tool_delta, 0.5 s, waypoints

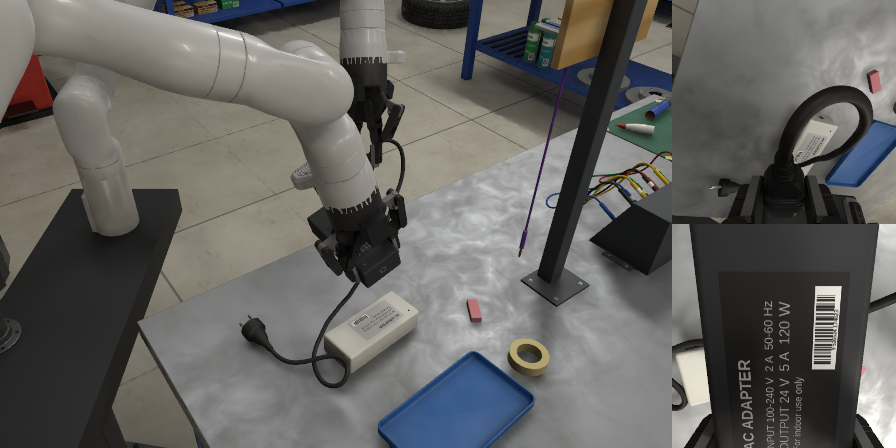R 51 562 643, 26 95 17, 79 -31 53, 64. L 47 498 833, 3 90 -43, 88 -23 -42, 27. Camera 730, 0 61 79, 100 0 0

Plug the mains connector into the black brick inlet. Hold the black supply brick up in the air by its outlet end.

R463494482485498538487 L465520503469518475486
